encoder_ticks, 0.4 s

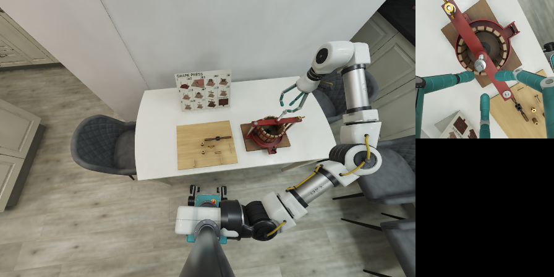R joints 135 51 -111 60 -75 110 61, 593 -413 1152, 0 -1 -100, -59 81 -1, 35, tips 0 -24 200, 21 12 199, -21 12 200. Torso joints 271. Base. Camera 128 -8 1771, 39 2 -92, 4 -100 -1
3585,2629,783,2734,1195,3301,2743,35,0,-24,200,21,12,199,-21,12,200,271,0,0,2048

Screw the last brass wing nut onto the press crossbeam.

3566,2619,828,2932,1253,3261,2811,36,0,-24,200,21,12,199,-21,12,200,271,0,0,2048
